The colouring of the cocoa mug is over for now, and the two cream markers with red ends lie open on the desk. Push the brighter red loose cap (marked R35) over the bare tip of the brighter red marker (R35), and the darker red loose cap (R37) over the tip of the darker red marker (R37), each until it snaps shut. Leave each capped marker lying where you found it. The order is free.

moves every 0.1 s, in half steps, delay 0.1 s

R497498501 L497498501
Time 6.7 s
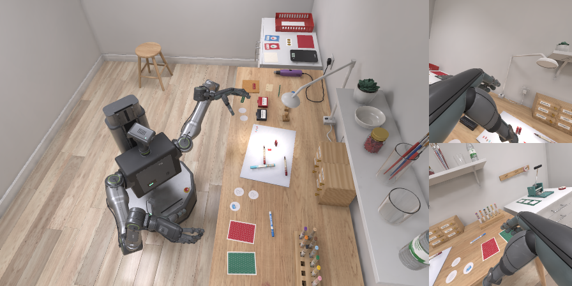C551 R460792376568556548563491423114t518487647i525624648m505625649r485625645l467623622e376845374 L525774546571548449430542442114t518513647i525376648m505376649r485375645l467377622e479808628

Lm500502500
Li498500500m500523498r500512501l500503502
Li495500500m500552482r500549492l502526508
Li494500499m502564454r502570465l507563495
Li495500499m503547449r503560437l509572462
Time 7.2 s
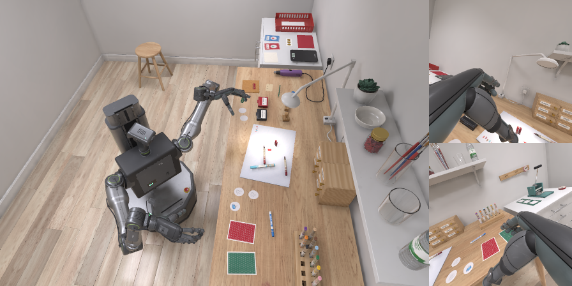C551 R461792376568556548563491423114t518487647i525624648m505625649r485625645l467623622e376845374 L525774546571549449430542442093t518513647i521377648m505428630r485424635l469407630e479808628

Lm502520463r503529448l505545444
Ll502514455
Lm500502492l500500484
Lm500500495r500499494l501500494
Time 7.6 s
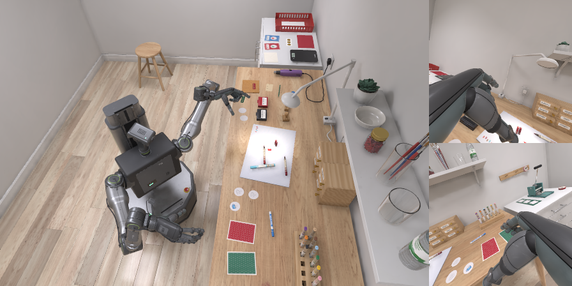C551 R461792376568556548563491423114t518487647i525624648m505625649r485625645l467623622e376845374 L525774546571549449430542442083t518513647i518376647m507448592r488453584l474454574e479808628

Lr500500497l501500498
R498496499 L496494499r500500497
R498488499e500492500 L496488499r500500499l500500499e501488498
R496478499e500482500 L496478501e503480499
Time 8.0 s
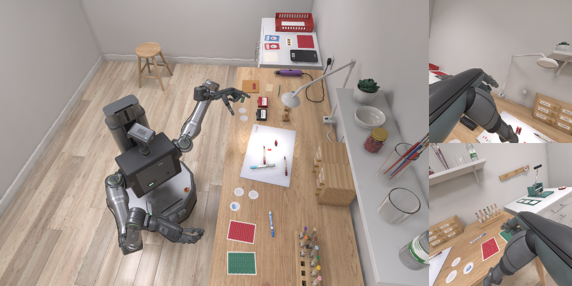C551 R461792376568556548563491423114t518487647i525624648m505625649r485625645l467623622e376844374 L525774546571548449430542442083t518513647i518376647m507448589r488453580l475454572e479808628

R496468501e500472500 L497468501e509472497
R497460501e500464500 L497460501e505462497
R497450501e502454501 L498450499e498452499
R497440501e501444503 L497440501e487442500
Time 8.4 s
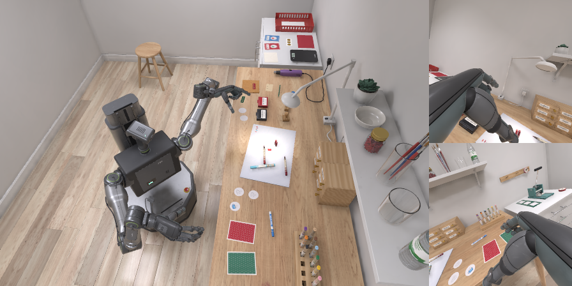C551 R461786376568556548563491423114t518487647i525624648m505625649r485625645l467623622e376840374 L525769546571548449430542442083t518513647i518376647m507448589r488453579l475454571e479804628

R496436501e501440503 L497434501e480436502
R496440501e502444501 L496438501e489440501
R496442499e502446501 L496442499e496442499
R498446499e502448501 L496446499e504446499
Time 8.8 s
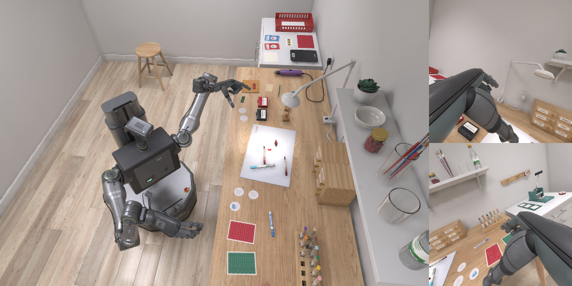C551 R460776376568556548563491423114t518487647i525624648m505625649r485625645l467623622e376830374 L525758546571549449430542442083t518513647i518376647m507448589r488453579l475454571e476793628

R498442499e502446501 L498442499e501444498
R497442501e502446501 L497442501e501444498
R497444501e502448501 L497444501e503448499
R497444501e502450501 L496446501e501448498
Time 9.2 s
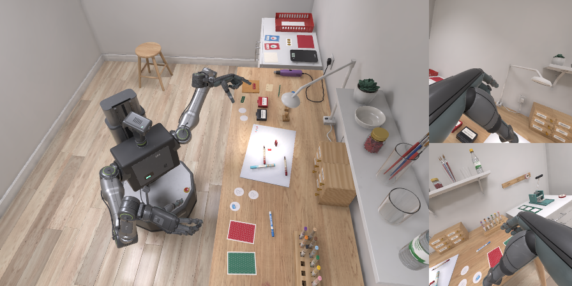C551 R460765376568556548563491423114t518487647i525624648m505625649r485625645l467623622e377818374 L525748546571549449430542442083t518513647i518376647m507448589r488453579l475454571e476781628

R497448501e500450500 L496446501e503448499
R496444501e500448500 L496444501e501446498
R496446501e500450500 L497446501e505448497
R496448499e500452500 L498448499e505450497
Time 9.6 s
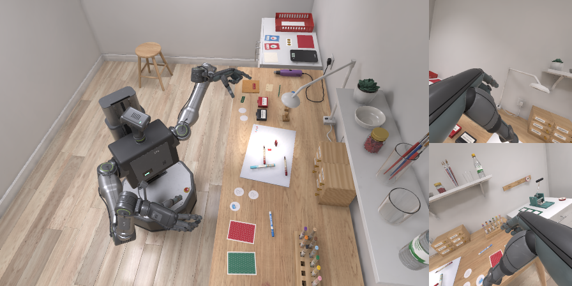C551 R460756376568556548563491423114t518487647i525624648m505625649r485625645l467623622e377809374 L525738546571549449430542442083t518513647i518376647m507448589r488453579l475454571e476772628

R498450499e502454501 L498450499e507450498
R498448499e502450501 L496446501e501448498
R497446501e502450501 L496446501e503448499
R496444501e502448501 L496444501e501446498
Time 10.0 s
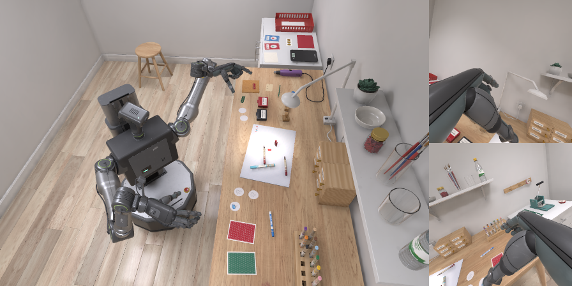C551 R461747376568556548563491423114t518487647i525624648m505625649r485625645l467623622e377800374 L525730546571549449430542442083t518513647i518376647m507448589r488453579l475454571e476764628

R496444501e502448501 L497444501e503446499
R496444501e502448501 L498444499e501446498
R497448501e502452501 L497448501e505450497
R497450501e502454501 L496448501e505450497
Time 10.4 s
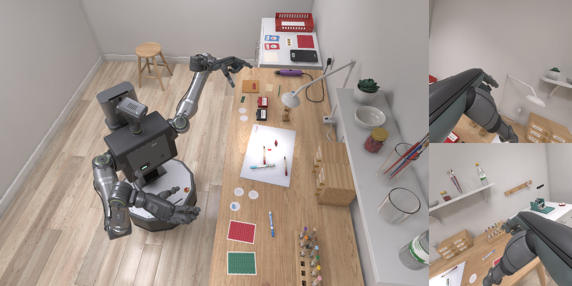C551 R460738376568556548563491423114t518487647i525624648m505625649r485625645l467623622e376791374 L525721546571549449430542442083t518513647i518376647m507448589r488453579l475454571e476755628

R497448501e502452501 L496446501e504448499
R498446499e500450500 L496444501e503446499
R496442501e500446500 L496444501e501444498
R496444501e500448500 L496444501e503446499
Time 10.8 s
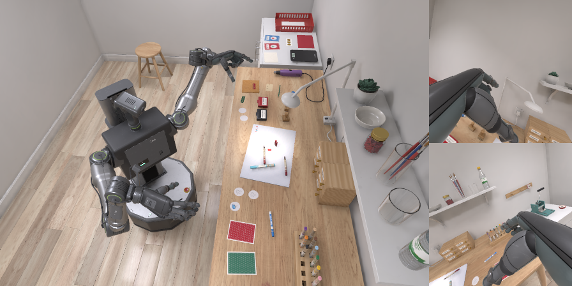C551 R461729376568556548563491423114t518487647i525624648m505625649r485625645l467623622e377782374 L525712546571549449430542442083t518513647i518376647m507448589r488453579l475454571e476746628

R496444501e500448500 L498444499e503444499
R496446501e500450500 L498446499e505448497
R496452499e500456500 L498452499e514454496
R498460499e501464498 L496460501e525462493
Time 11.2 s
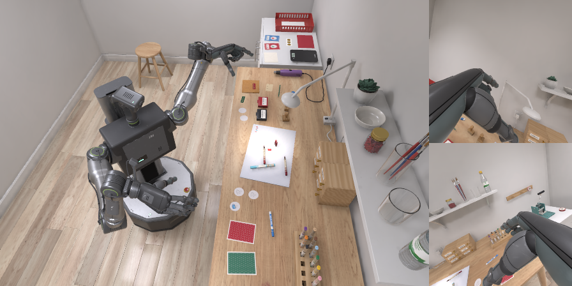C551 R460720376568556548563491423114t518487647i525624648m505625649r485625645l467623622e376773374 L525703546571549449430542442083t518513647i518376647m507448589r488453579l475454571e477737628

R497470501 L496470501e521472494
R497482501 L496480501e512482495
hold
hold
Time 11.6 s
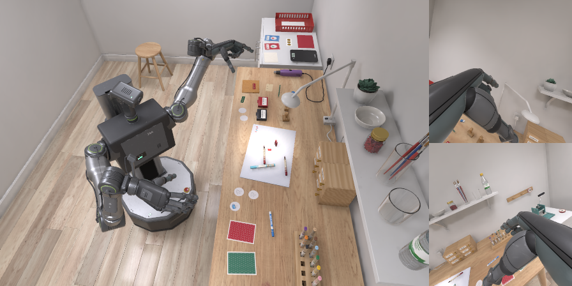C551 R461717376568556548563491423114t518487647i525624648m505625649r485625645l467623622e376769374 L525699546571548449430542442083t518513647i518376647m507448589r488453579l475454571e479733628

hold
L497496501
hold
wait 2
R496494501 L496494501
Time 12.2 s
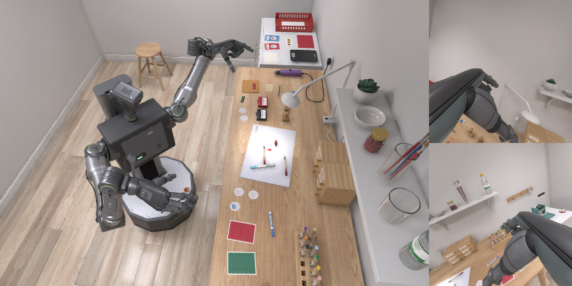C551 R461716376568556548563491423114t518487647i525624648m505625649r485625645l467623622e376769374 L525699546571549449430542442083t518513647i518376647m507448589r488453579l475454571e479733628

R496486501e502490501 L496488501e501488498
R496478501e502480501 L496478501e503480499
R496468501e502472501 L496468501e505470497
R497460501e502462501 L497458501e505460497
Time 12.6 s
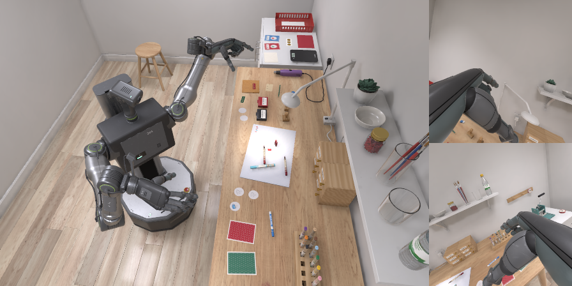C551 R460713376568556548563491423114t518487647i525624648m505625649r485625645l467623622e376766374 L525696546571548449430542442083t518513647i518376647m507448589r488453579l475454571e479730628

R497450501e502454501 L497448501e499450497
R497440501e501444503 L496440501e489440501
R496432501e503436503 L496432501e479432501
R496436501e501440503 L496436501e487438500
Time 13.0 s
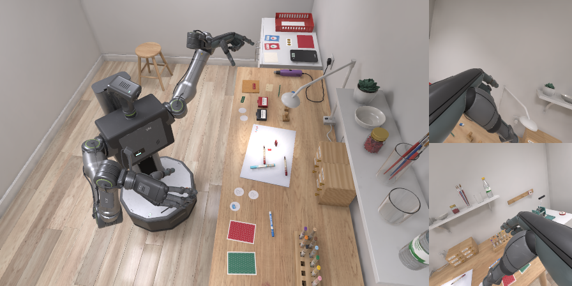C551 R461704376568556548563491423114t518487647i525624648m505625649r485625645l467623622e376757374 L525687546571549449430542442083t518513647i518376647m507448589r488453579l475454571e477720628

R496438501e501442503 L496440501e492440499
R496448499e502450501 L496448499e505448497
R498444499e502448501 L498444499e501446498
R496448501e500450500 L496446501e505448497
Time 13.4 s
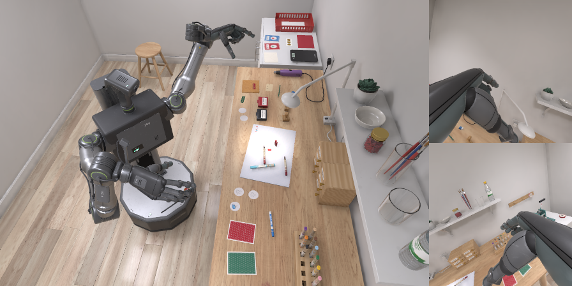C551 R461694376568556548563491423114t518487647i525624648m505625649r485625645l467623622e376747374 L525677546571549449430542442083t518513647i518376647m507448589r488453579l475454571e476711628

R496444501e502448501 L496444501e503446499
R496444501e502448501 L496444501e503446499
R496446501e502448501 L496446501e503446497
R496444501e502448501 L496444501e501446498
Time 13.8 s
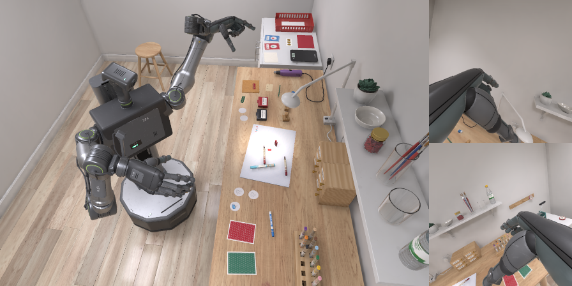C551 R461685376568556548563491423114t518487647i525624648m505625649r485625645l467623622e376738374 L525668546571549449430542442083t518513647i518376647m507448589r488453579l475454571e476702628

R496446501e502450501 L496446501e505448497
R496444501e502448501 L496444501e501444498
R496446501e502450501 L496446501e505448497
R497444501e502448501 L496444501e501444498
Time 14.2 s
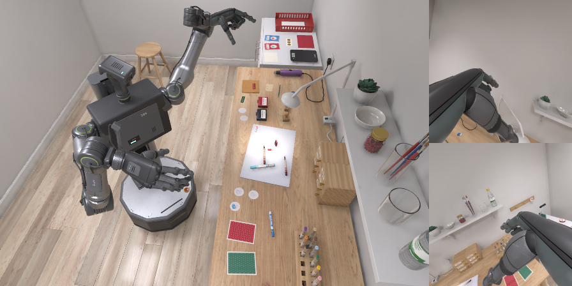C551 R461677376568556548563491423114t518487647i525624648m505625649r485625645l467623622e376731374 L525660546571549449430542442083t518513647i518376647m507448589r488453579l475454571e476695628

R496442501e502446501 L496442501e501444498
R497446501e502448501 L496444501e505446497
R496442501e502446501 L496442501e501444498
R496446501e502450501 L496446501e507448498
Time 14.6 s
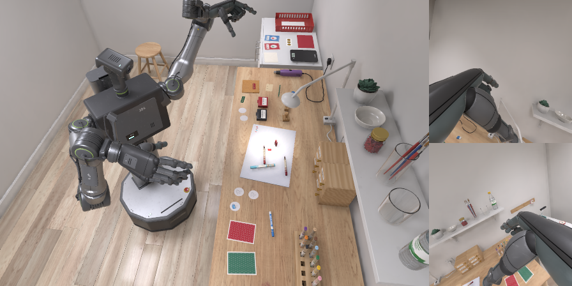C551 R461667376568556548563491423114t518487647i525624648m505625649r485625645l467623622e376719374 L525649546571549449430542442083t518513647i518376647m507448589r488453579l475454571e476683628

R496444501e502446501 L497444501e501444498
R496446501e502450501 L496444501e503446499
R496444501e502448501 L496444501e501444498
R496444501e502448501 L496444501e503446497
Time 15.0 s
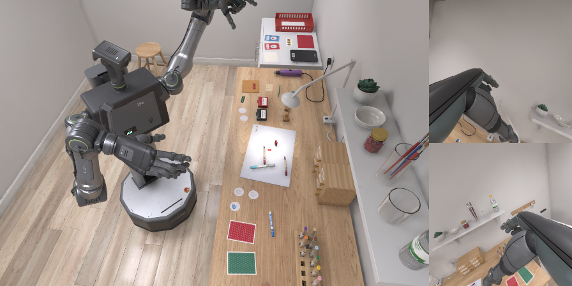C551 R461657376568556548563491423114t518487647i525624648m505625649r485625645l467623622e376710374 L525640546571549449430542442083t518513647i518376647m507448589r488453579l475454571e476674628

R496444501e502448501 L496444501e503446497
R496446501e502450501 L496446501e507448498
R496446501e502450501 L496446501e505446497
R496450501e502452501 L496448501e509450497
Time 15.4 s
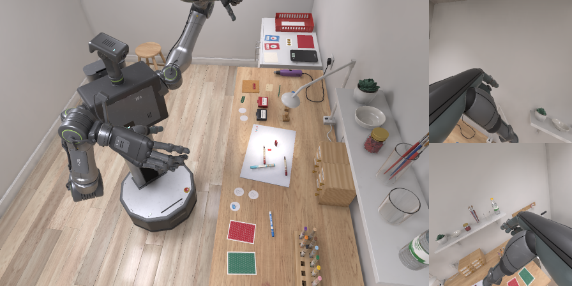C551 R461648376568556548563491423114t518487647i525624648m505625649r485625645l467623622e376701374 L525631546571549449430542442083t518513647i518376647m507448589r488453579l475454571e476665628

R496454501e501458498 L496454501e518454495
R496464501e501466498 L496462501e523464493
R496474501 L496474499e518474495
L498484499
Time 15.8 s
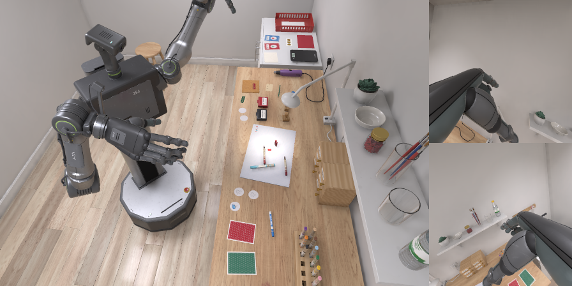C551 R461642376568556548563491423114t518487647i525624648m505625649r485625645l467623622e376695374 L525624546571548449430542442083t518513647i518376647m507448589r488453579l475454571e478659628

R496492499
R496494501
hold
hold
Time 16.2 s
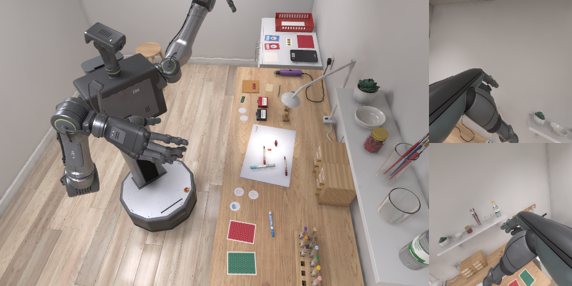C551 R461641376568556548563491423114t518487647i525624648m505625649r485625645l467623622e376694374 L525623546571549449430542442083t518513647i518376647m507448589r488453579l475454571e479657628

L495496503
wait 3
L506512487506502502500t500498501i500508502
R496498501 L520528471511504504500t500495501i500512502
L537554449521508507500t500491501i500514501
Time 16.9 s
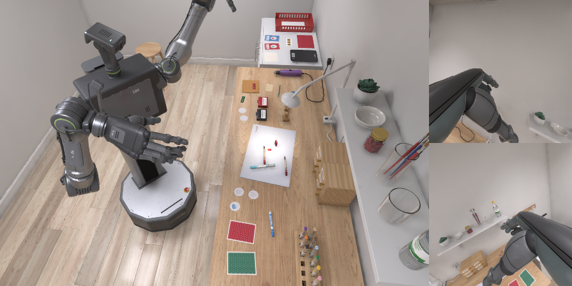C551 R461641376568556548563491423114t518487647i525624648m505625649r485625645l467623622e376694374 L525624546571549449430542443082t518513647i518378648m507448589r488453579l475454571e479657627

L549574434526510510500t500489501i500512500
L556588425530512512500t500490500i500510500
L553594427532512512500i500510500
L547600431532514512500t500497498i500511500
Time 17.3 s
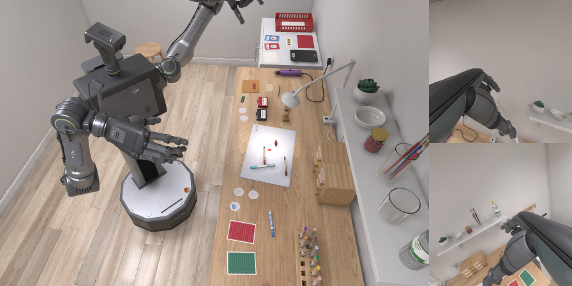C551 R461641376568556548563491423114t518487647i525624648m505625649r485625645l467623622e376694374 L535638534564561454424546455059t518499649i518396649m507448589r488453579l475454571e494660619

L542604436532514512500t500495500i500511500
L539608439530516512500t500492500i500511500e598560437
L536610440530516512500t500490500i500511500e572550452
L531612443528516511500t500489500i500511500e544532468
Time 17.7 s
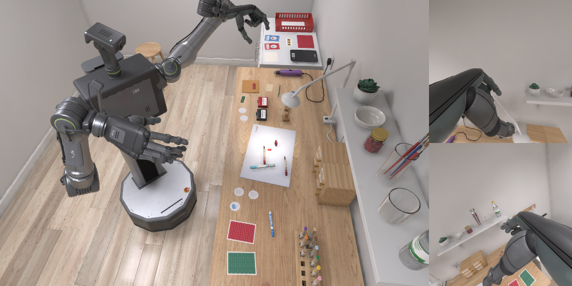C551 R461641376568556548563491423114t518487647i525624648m505625649r485625645l467623622e376694374 L542657522556574462417547470046t518493648i518410649m507448589r488453579l475454571e508669610

L527612450528516511500t500489500i500505500e523518482
L520612458526516510500t500488500i500505500e529530482
L516614463526516510500t500489500e553564465
L516620463526516510500t500489500e566590458
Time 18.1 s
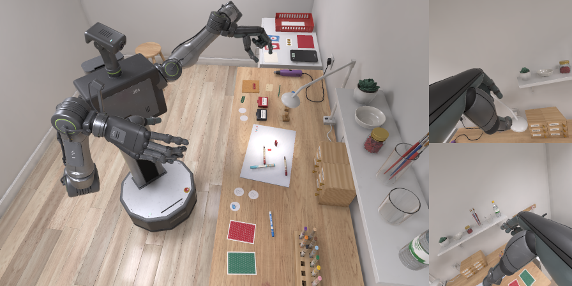C551 R461641376568556548563491423114t518487647i525624648m505625649r485625645l467623622e376694374 L547677514547583470412545486028t518479648i518418649m507448589r488453579l475454571e514674606

L516624463525518512500t500496500i500506499m500500499r500500499l500500499e570606451
L511628466525518512500t500501500i499500500m500501500l501500500
L503630470524518510500t499499500
L498630472522518509500t500496500i500501500
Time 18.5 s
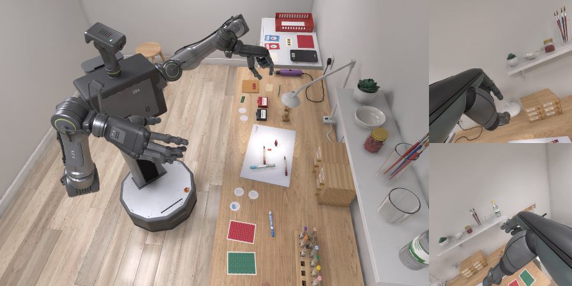C551 R461641376568556548563491423114t518487647i525624648m505625649r485625645l467623622e376694374 L550700507539590479408540502021t518473648i518421649m507448588r488453579l475454571e524691598

L495630475522518509500t501485497i502513497m500500497r500499497l500499498
L496632480522518509500t500498500i500499500m500499500r500499500l500499500
L495634482522518509500t500501500
L496634486521518507500l500501501
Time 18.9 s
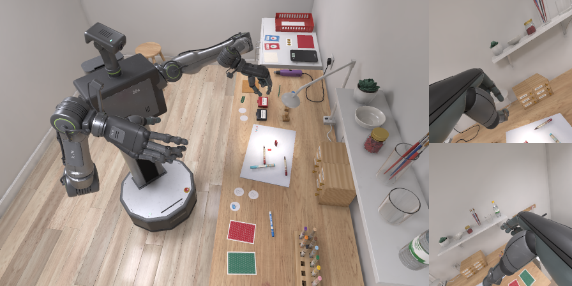C551 R461641376568556548563491423114t518487647i525624648m505625649r485625645l467623622e376693374 L549723503532594487407534518011t518465647i519425648m507448587r488452578l475453570e529713593

L495634490521516507500
L498632493520514504500
L503632497520512504500
L512632502520506502500
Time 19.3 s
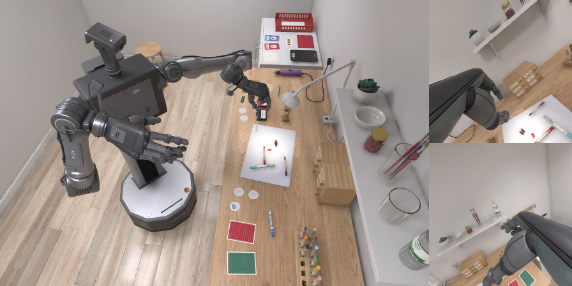C551 R461641376568556548563491423114t518487647i525624648m505625649r485625645l467623622e376693374 L549747501527596496409527530017t518469648i518420649m507448589r488452578l474454571e528738589

L523630507521502500500
L534628511524496497500
L547622517527490496500
L556618520528482497500
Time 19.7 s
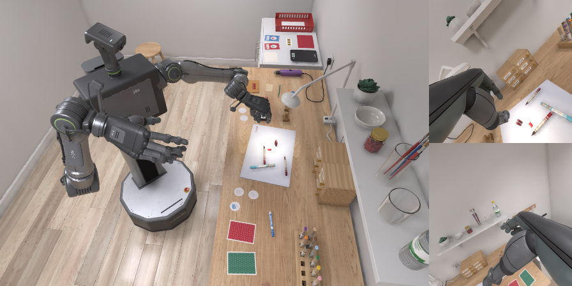C551 R461641376568556548563491423114t518487647i525624648m505625649r485625645l467623622e376693374 L553767502526596507409523535017t518469648i518420649m507448589r488452578l474454571e522758585

L565612525532476498500
L568608524534474498500
L570602525538472500500
L564596523538472500500
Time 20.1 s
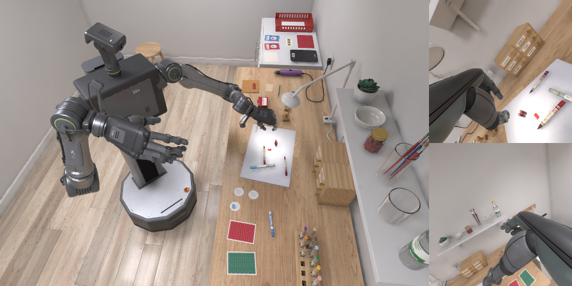C551 R461641376568556548563491423114t518487647i525624648m505625649r485625645l467623622e376693374 L565790508524592530405516526017t518469648i518420649m507448589r488452578l474454571e509783572

L559590519539472502500
L550586514539472504500
L544582508540474507500
L535578503540476507500
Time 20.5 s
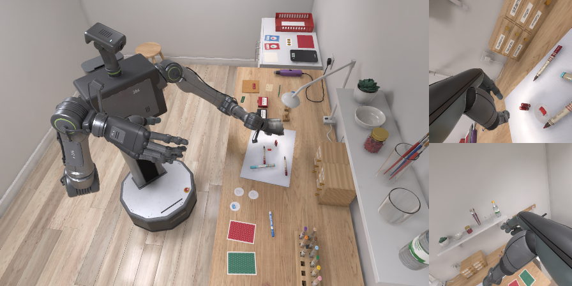C551 R461641376568556548563491423114t518487647i525624648m505625649r485625645l467623622e376693374 L575806512513583553401508512017t518469648i518420649m507448589r488452578l474454571e504791556

L527572496541478509500
L518560491537482508500
L508544488530488505500
L503526490520494502500
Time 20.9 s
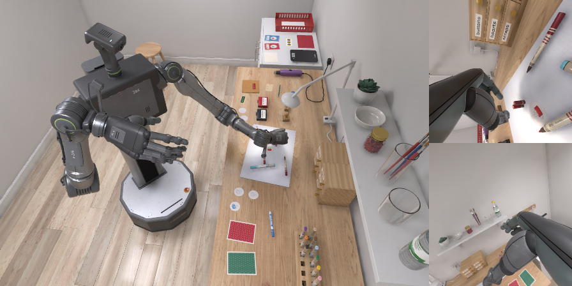C551 R461641376568556548563491423114t518487647i525624648m505625649r485625645l467623622e376693374 L579818512500569572400501500017t518469648i518420649m507448589r488452578l474454571e501793540

hold
hold
hold
hold
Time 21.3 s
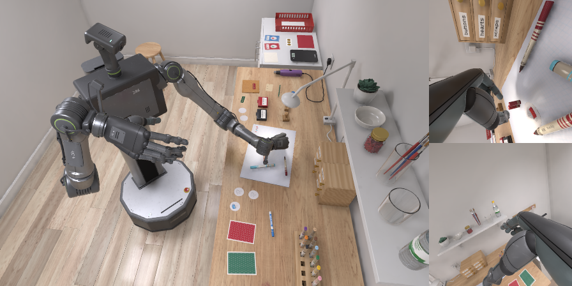C551 R461641376568556548563491423114t518487647i525624648m505625649r485625645l467623622e376693374 L579820512499564577400500498017t518469648i518420649m507448589r488452578l474454571e501794537

hold
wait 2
L497494501
hold
hold
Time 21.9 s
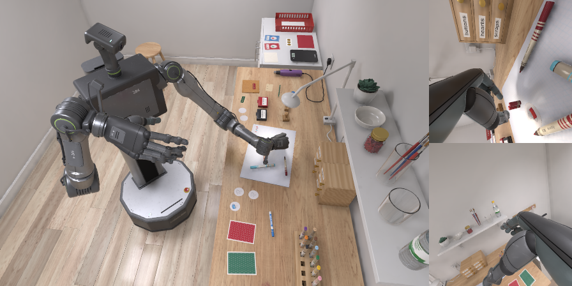C551 R461641376568556548563491423114t518487647i525624648m505625649r485625645l467623622e376693374 L580820512499564577400500498017t518469648i518420649m507448589r488452578l474454571e501793537

hold
L496502505
L496508511
L498518520
L498524525500498500500
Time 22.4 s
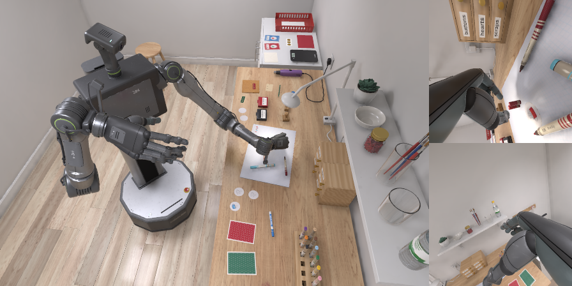C551 R461641376568556548563491423114t518487647i525624648m505625649r485625645l467623622e376693374 L579821513499564577400500498017t518469648i518420649m507448589r488452578l474454571e500794538

L500528527
L500528527
L498524525
L498518520
